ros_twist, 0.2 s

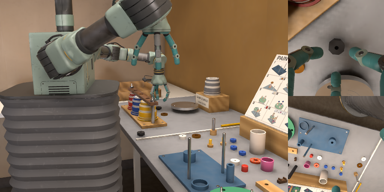R 342 -170 370, 0 0 -100, 0 100 0, 142, tips 0 -82 147, 71 41 147, -71 41 147. L 411 635 68, 0 0 -100, -18 98 0, 48, tips 0 32 147, 27 -16 147, -27 -16 146. Base. Camera 274 -1147 473, 3 98 -21, 100 -3 -2

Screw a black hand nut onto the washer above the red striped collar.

right_twist: {linear: {x: 0.000, y: 0.000, z: 0.000}, angular: {x: 0.00, y: 0.00, z: 0.00}}
right_gripper: {position: 0.142}
right_thumb: {thumb_x: 0.000, thumb_y: 0.000, thumb_z: 0.000}
right_index: {index_x: 0.000, index_y: 0.000, index_z: 0.000}
right_middle: {middle_x: 0.000, middle_y: 0.000, middle_z: 0.000}
left_twist: {linear: {x: 0.000, y: 0.000, z: 0.000}, angular: {x: 0.00, y: 0.00, z: 0.00}}
left_gripper: {position: 0.048}
left_thumb: {thumb_x: 0.000, thumb_y: 0.000, thumb_z: 0.000}
left_index: {index_x: 0.000, index_y: 0.000, index_z: 0.000}
left_middle: {middle_x: 0.000, middle_y: 0.000, middle_z: 0.000}
cmd_vel: {linear: {x: 0.000, y: 0.000}, angular: {z: 0.00}}
